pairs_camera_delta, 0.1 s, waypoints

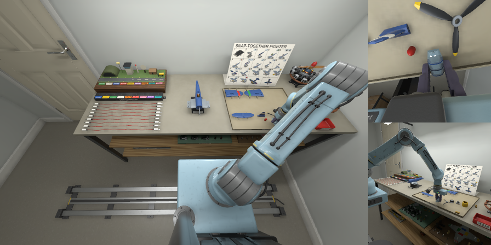R 592 -10 807, 0 53 85, 100 -1 0, 25. Base. Camera 722, 0 -53 -85

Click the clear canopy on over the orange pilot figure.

position x=+0 y=-3 z=-5 rotation rx=-0.1 ry=-1.0 rz=+0.1 grip=-25 | base forward=+0 left=+0 turn_left=+0.0
